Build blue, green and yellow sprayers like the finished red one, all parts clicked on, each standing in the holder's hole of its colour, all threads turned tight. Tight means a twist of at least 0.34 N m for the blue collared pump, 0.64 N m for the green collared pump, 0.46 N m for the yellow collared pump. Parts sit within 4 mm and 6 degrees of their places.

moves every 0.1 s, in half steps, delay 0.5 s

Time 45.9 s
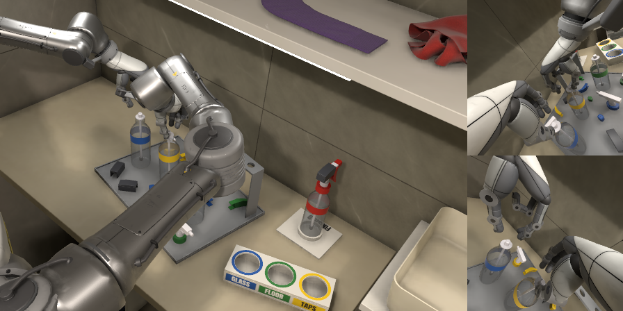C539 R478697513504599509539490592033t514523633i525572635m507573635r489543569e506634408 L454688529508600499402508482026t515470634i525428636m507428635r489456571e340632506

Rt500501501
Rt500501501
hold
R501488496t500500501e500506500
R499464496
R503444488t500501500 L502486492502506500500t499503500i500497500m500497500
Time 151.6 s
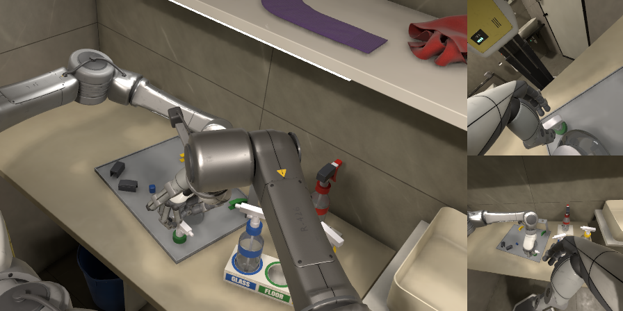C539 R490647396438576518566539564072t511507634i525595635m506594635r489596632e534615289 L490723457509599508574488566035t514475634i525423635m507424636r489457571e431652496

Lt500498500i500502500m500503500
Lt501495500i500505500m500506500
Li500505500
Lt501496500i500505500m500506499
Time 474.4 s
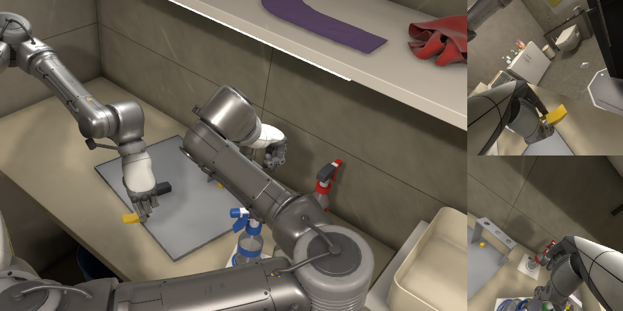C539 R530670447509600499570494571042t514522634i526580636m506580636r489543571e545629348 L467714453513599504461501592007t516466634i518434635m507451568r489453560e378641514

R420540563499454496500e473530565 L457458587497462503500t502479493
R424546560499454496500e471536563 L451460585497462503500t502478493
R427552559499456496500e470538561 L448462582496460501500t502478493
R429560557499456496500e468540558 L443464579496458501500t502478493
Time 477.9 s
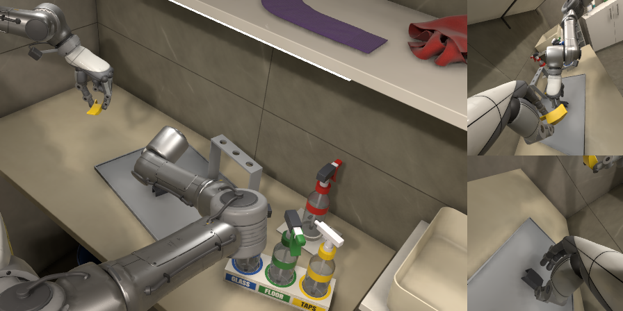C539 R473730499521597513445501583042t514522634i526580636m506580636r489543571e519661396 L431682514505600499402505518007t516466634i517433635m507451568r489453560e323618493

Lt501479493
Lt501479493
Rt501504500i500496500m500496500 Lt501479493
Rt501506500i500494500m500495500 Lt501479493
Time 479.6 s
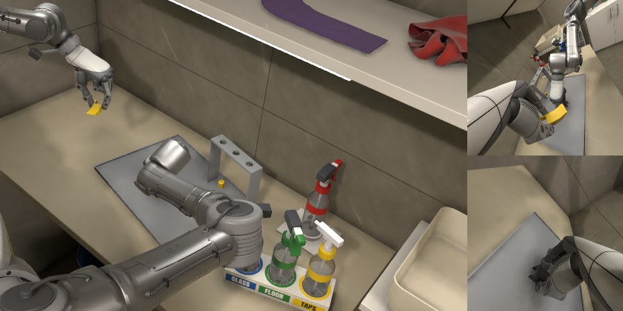C539 R474738499520597514444499583020t515530635i526565636m506567636r489543571e518666396 L431682514505600499402505518007t516466634i517433635m507451568r489453560e323618493

Rt502521493r500500497 Lt500478493
Rt502521493r500501497 Lt500478493
R497484495t502521493r500501497 Lt500479492
R495460495t502521493r500501497 Lt500479492
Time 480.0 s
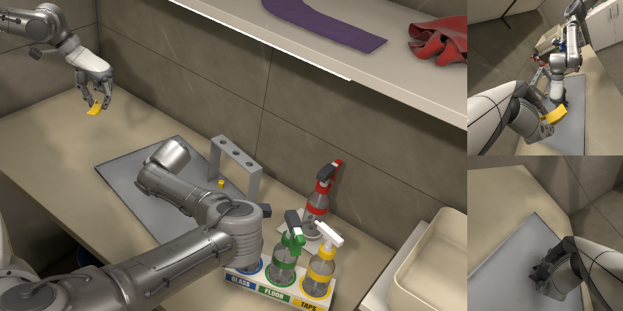C539 R474739499520597514444500583018t516532634i525566636m507566635r489543568e518667396 L431682514505600499402505518007t516466634i517434635m507451568r489453560e323618493

R494434492500502500500t502522493r500501497 Lt500478492
R494414488500508500500t502522493 Lt500479493
R505404477500516500500t502522493r500501498e521440490 Lt500479493
R524400467500524500500t502522493r500502499 Lt500479493
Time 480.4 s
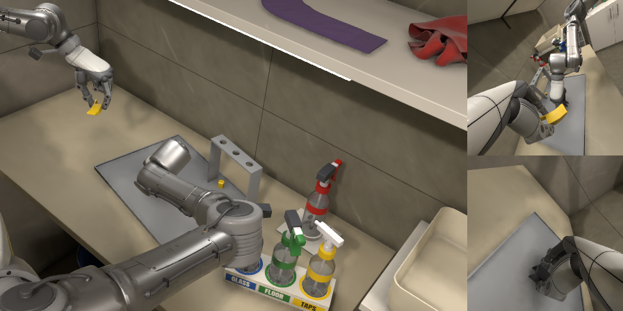C539 R474738499520597514444500583018t515532634i527565636m506566636r489544565e518667396 L431682514505600499402505518007t516466634i517433635m507451568r489453560e323618493

R543404455500528500500t502522493i497489496 Lt500479493
R557414448498530500500t502522493 Lt500479493
R565422443498532500500t502522493 Lt500479493
R569430440500532500500t502522493 Lt500479493
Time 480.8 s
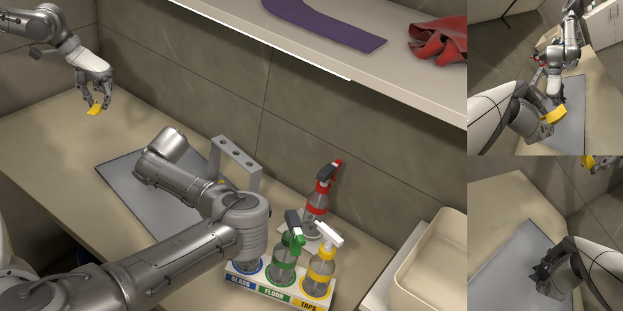C539 R473727498520597514446499584018t515532634i527565636m506566636r489545561e520660395 L431682514505600499402505518007t516466634i517433635m507451568r489453560e323618493

R574434439500532500500t502522493e536454443 Lt500479493
R578438438498530501500t502522493 Lt500479493
R580442437498530501500t502521493 Lt500479493
R581448435498532500500t502521493 Lt500479493
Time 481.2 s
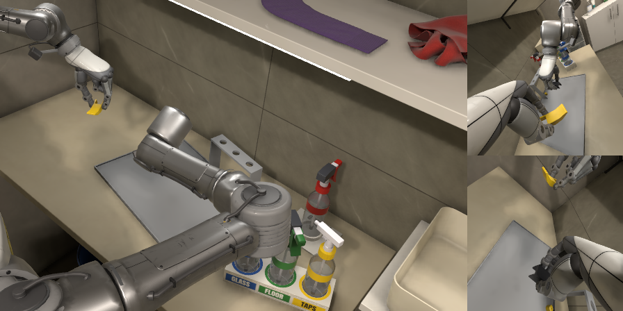C539 R481707490522597510463499593018t515532634i526565636m506566636r489547560e528648387 L431682514505600499402505518007t516466634i517434635m507451568r489453560e323617493

R583450435498532500500t502522493 Lt500479493
R585452434498532500500t502522493e522464431 Lt500479493
R586456432500532500500t501522493e518466430 Lt500479493
R588458432500532500500t501521493 Lt500479493
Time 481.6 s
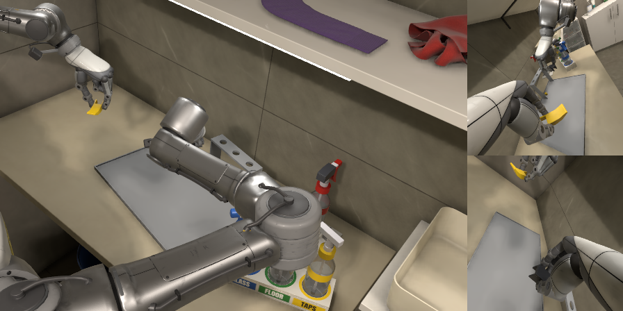C539 R496693477524597505485499599018t515532634i525565636m506566636r489547560e536639374 L431682514505600499402505518007t516466634i517434635m507451568r489453560e323617493

R588464432498532500500t501521493 Lt500479493
R590466432498532500500t501522493 Lt500479493
R590470432498532500500t501522493 Lt500479493
R592472431498532500500t501522493e504480439 Lt500479493
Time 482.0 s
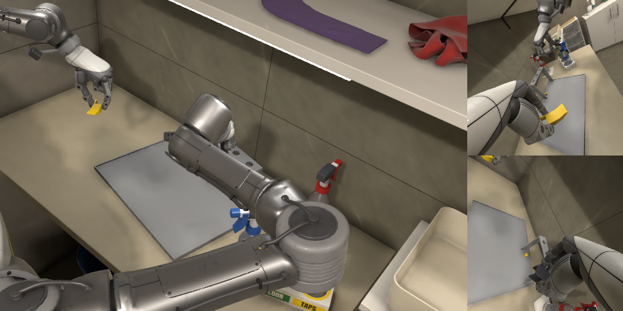C539 R514682464524597499508499600018t515532634i525565636m506566636r489547560e542632359 L431682514505600499402505518007t516466634i517434635m507451568r489453560e323617493

R590478431500534500500t501521493e501482441 Lt499479493
R590482431500534500500t501521493 Lt499479493
R592492431500536500500t501522493 Lt499479493
R592502431498538500500t501522493 Lt499479493
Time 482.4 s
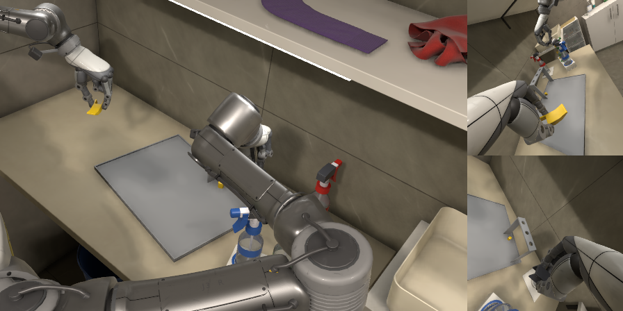C539 R532675450522597494530499595018t515532634i525565636m506566636r489547560e545627344 L431682514505600499402505518007t516466634i517434635m507451568r489453560e323618493

R587520434498538500500t501522493 Lt499478493
R575540441500538500500t501521493e503516480 Lt499478493
R553550459500532498500t501521493 Lt499478493
R528546476500522498500t501521493 Lt499478492
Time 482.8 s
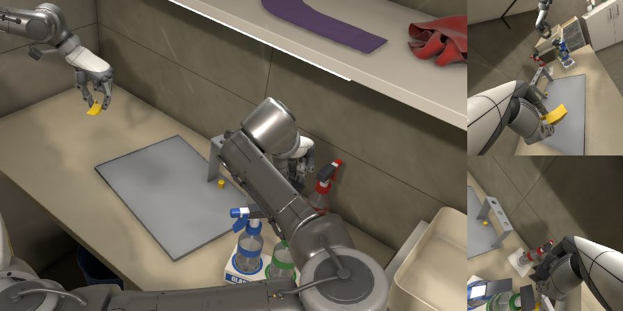C539 R551670435520597489553499585018t515532634i525565636m506566636r489547560e545623331 L431682514505600499402505518007t516466634i517434635m507451568r489453560e323618493

R511534490498512500500t501522493 Lt499478492
Rt501521493 Lt499478492
R498502500t500521493 Lt499479493
R497498497500500498500t500521493 Lt499479493
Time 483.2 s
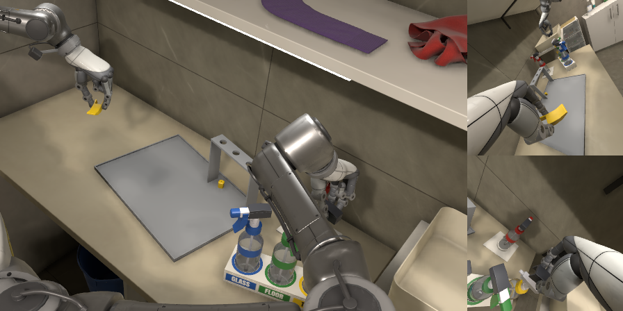C539 R569674422515597483574500567018t515532634i525565636m506566636r489547560e546626323 L431682514505600499402505518007t516466634i517434635m507451568r489453560e323618493

Rt500521493 Lt499479493
Rt500521493 Lt499479492i504521492
Rt500521493 L500498498t499479492
Rt500521493 Lt499479493
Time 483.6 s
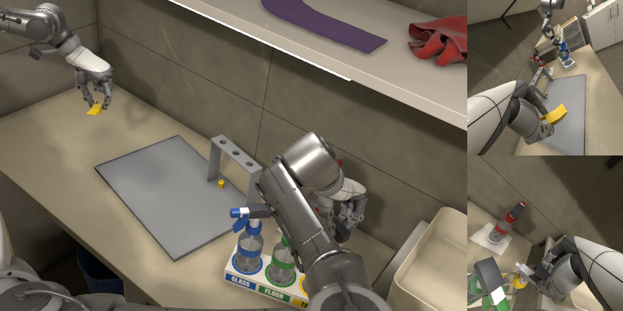C539 R573682419513597481581500559018t515532634i525565636m506566636r489547560e546629323 L431682514505600499402505518007t516466634i517433635m507451568r489453560e323617493

Rt500521493 Lt499479493
R498498500t500521493 Lt499479493
Rt500521493 Lt499479493
Rt500521493 Lt499479493
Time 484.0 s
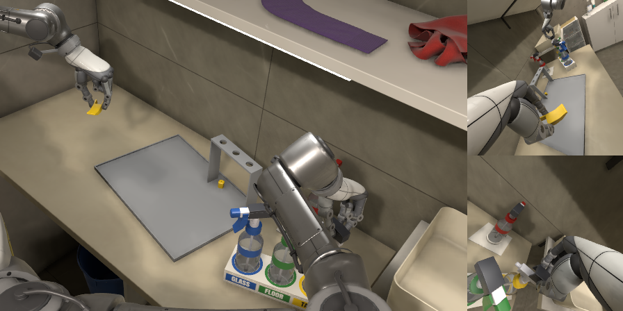C539 R573681419514597481581500559018t515532634i525565636m506566636r489547560e546629323 L431682514505600499402505518007t516466634i517433635m507451568r489453560e323617493

R500500498t500521493 Lt499479493
Rt500521493 Lt499479493
R499498498502500499500t500525492i498488496m500488495 Lt499479493
R496500493511500486500t501530489i498485495m500486494 Lt499479493
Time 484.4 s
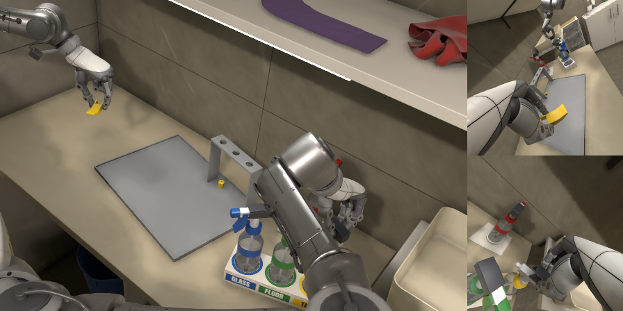C539 R573681419514597481581500559018t515532634i525565636m506566636r489547560e546629323 L431682514505600499402505518007t516466634i518433635m507451568r489453560e323617493

R491502488520500474500t501530488m499486493 Lt499479493
R489504485521500470500t501530488i498485494m499485493 Lt499479493
R490502489518498475500t501530488 Lt499479493
R495506495511500486500t501530488 Lt499479493
R499510498505500495500t501530489 Lt499479493
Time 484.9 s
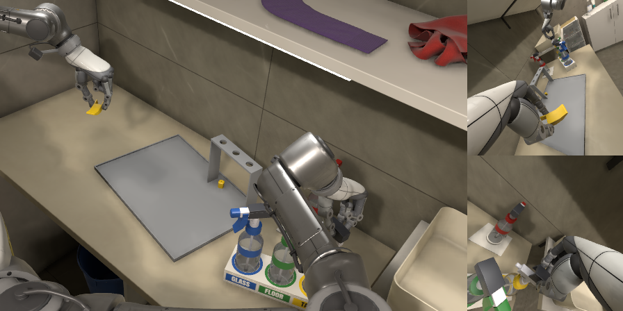C539 R573682419514597482581499559018t515532634i525565636m507566636r489547560e546629323 L431682514505600499402505518007t516466634i518433635m507451568r489453560e323617493

R500508500t501530489 Lt499479493
R502500500t501530488 Lt499479493
R504498501t501530488 Lt500479493
R504498501498500501500t501530488 Lt500479493
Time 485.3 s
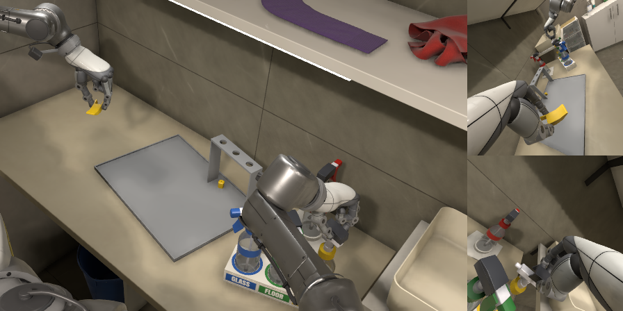C539 R572682418532594495578476557017t516532634i526565636m508566636r489547560e546634316 L431682514505600499402505518007t516466634i518433635m507451568r489453560e323617493

R506502501491500510500t501530488 Lt500479493
R507504504483500521500t501530488e500476527 Lt500479493
R507508504479500528500t501530488 Lt500479493
R505514503479500528500t502530488i497486495m498485493 Lt500479493
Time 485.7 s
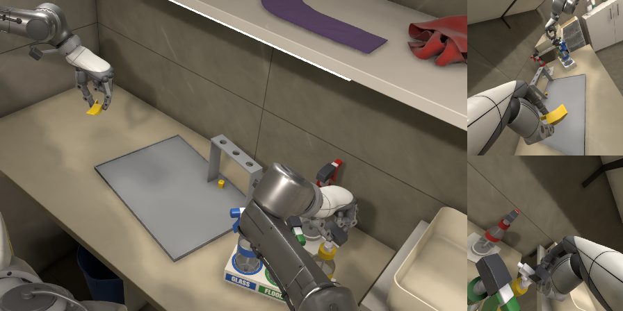C539 R572684418534594497578473557017t516532634i526565635m508566636r489547560e547636316 L431682514505600499402505518007t516466634i518433635m507451568r489453560e323617493

R502518500488500518500t502531488 Lt500479493
R499522498494500507500t502531488m498487494 Lt500479493
Rt502531488 Lt500479493
R499522494t503531488i497485494m499486494 Lt500479493
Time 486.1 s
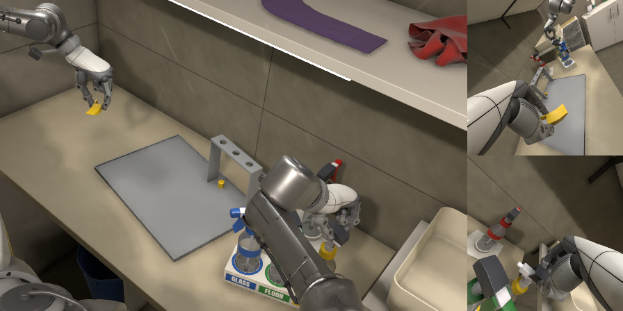C539 R574684419527596491579483558017t516532634i526565635m508566635r489547560e547633319 L431682514505600499402505518007t516466634i518433635m507451568r489453560e323618493

Rt503531489i497484494 Lt500479493
Rt503530489 Lt500479493
Rt503530489 Lt500479493
Rt503530488 Lt500479493
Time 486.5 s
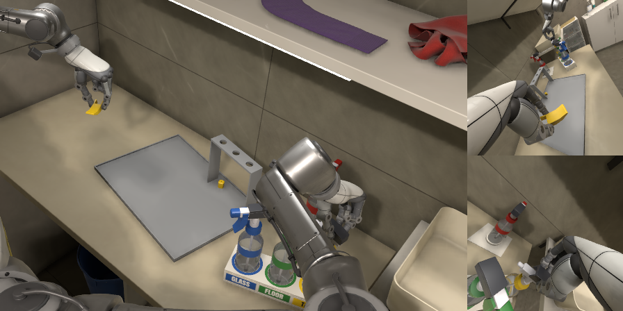C539 R573684420516597483581498559017t515531634i526564635m506565634r489547560e547630323 L431682514505600499402505518007t516466634i518433635m507451568r489453560e323618493

Rt503531488 Lt500479493
R500500498t503532487i497483493m500485492 Lt500479493
R499510498498500501500t504534486i496482493m500484492 Lt500479493
R497518495495502503500t504534486 Lt501479493
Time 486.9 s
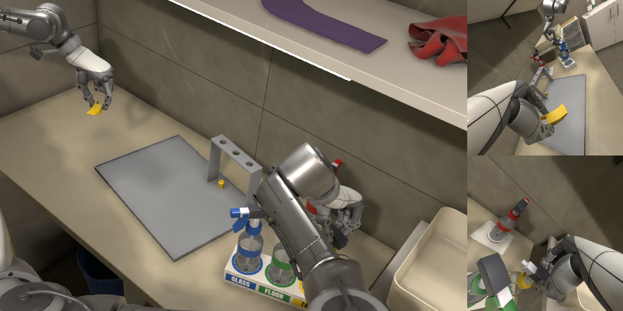C539 R574687419515597482581499559017t515532634i526565635m506565635r489547560e547631323 L431682514505600499402505518007t516466634i518433635m507451568r489453560e323618493

R497522493t504534486 Lt501479493
R499528494t503534486 Lt501479493
R501534494498500501500t504534486i498482493 Lt501479493
R502538492t504534486 Lt501479493
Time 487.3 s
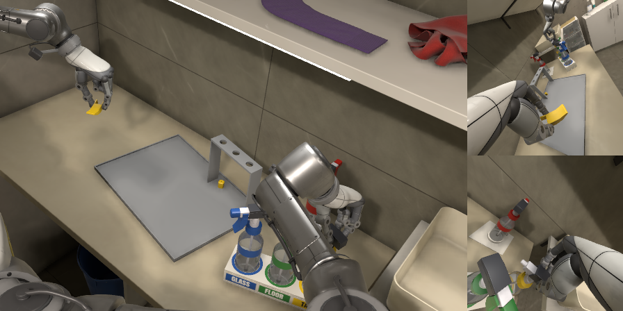C539 R573687419515597482581499559017t515532634i526565635m506565635r489547560e547631323 L431682514505600499402505518007t516466634i518433635m507451568r489453560e323618493

Rt504534486 Lt501479493
R500534492t504534486 Lt501479493
R502526492t504534486 Lt501479493
R501516494t504534486 Lt501479493
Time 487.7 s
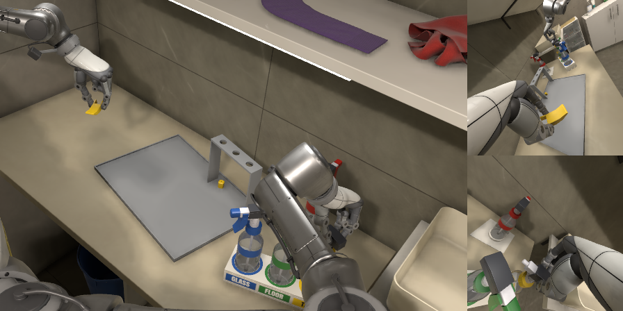C539 R573688419514597480581500559017t516532634i524565635m506565634r489547560e547632324 L431682514505600499402506518007t516466634i518433635m507451568r489453560e323618493

R501508496500500502500t504534486 Lt501479493
R500498498502500500500t504534486 Lt501479493
R499492498t504534486 Lt501479493
R499488496t504534486 Lt501479493
R499486496t504534486 Lt501479493
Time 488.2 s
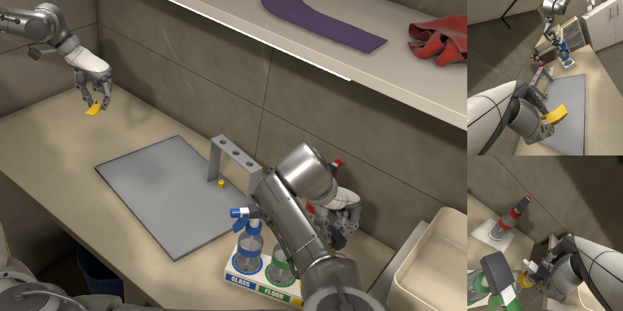C539 R573688419515597479581500559017t516532634i525565635m506565634r489547560e547633325 L431682514505600499402505518007t516466634i518433635m507451568r489453560e323618493

R499488498t504534486 Lt501479493i502520493
Rt504534486 Lt502479493
Rt504534486 Lt502479493
Rt504534486 Lt502479493
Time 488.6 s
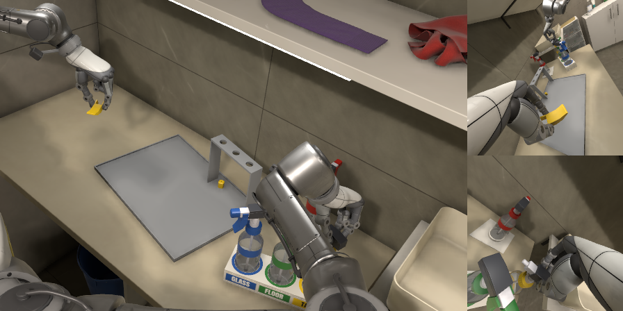C539 R573688420514597479581501559017t516532634i525565635m506565634r489547560e547632324 L431682514505600499402505518007t516466634i518433635m507451568r489453560e323618493

R499498496t504534486 Lt502479493i504521492
Rt504534486 Lt502479493
Rt504534486 Lt502479493
Rt504534486 Lt502479493
